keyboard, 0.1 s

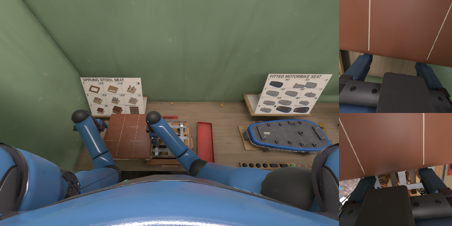R -93 761 304, -6 100 0, 1 0 100, 94. L -422 754 309, 6 100 0, -1 0 -100, 94. Base. Head 0 58. Camera 946, 0 85 53, 100 0 0

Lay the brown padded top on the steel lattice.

R> d16 w1 L> d16 w1
